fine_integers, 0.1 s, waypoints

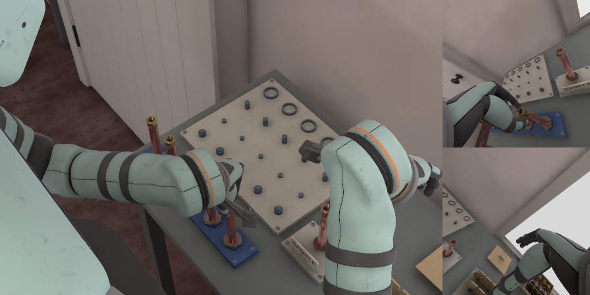R 449 -131 269, 0 0 -100, 100 0 0, 81, tips 13 -10 103, 18 89 104, 3 90 105. L 346 88 119, 0 0 -100, -83 -56 0, 10, tips 13 -23 104, 13 -56 105, 5 -36 62. Base. Camera 2 -404 998, 35 52 -78, 80 -61 -4
44862,-13112,26894,-22212,-22197,40,8060,1264,-1033,10331,1783,8897,10428,340,8962,10529,34591,8845,11887,27747,-14706,-37,1016,1263,-2324,10429,1303,-5593,10528,502,-3608,6200,0,0,0

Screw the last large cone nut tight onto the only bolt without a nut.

44905,-13059,26887,-22220,-22202,37,8060,1258,-1031,10331,1785,8896,10429,337,8960,10529,34742,8760,11930,27598,-14999,-45,441,1259,-2614,10430,1305,-5004,10533,497,-3628,6213,28,-69,2
